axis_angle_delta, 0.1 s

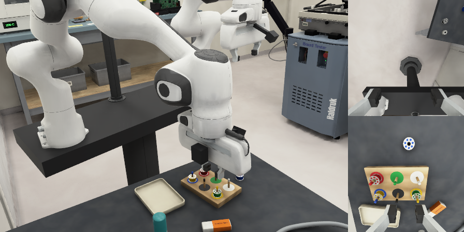R 741 -247 72, 0 0 -100, 100 0 0, 29. L 558 99 256, 0 0 -100, 0 -100 0, 80. Camera 1193 -709 516, -71 56 -42, 64 77 -6

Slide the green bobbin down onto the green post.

right position: 2.0 -0.9 -0.6; rotation: 0.04 -1.00 -0.05 0.4
left position: 0.0 0.0 0.0
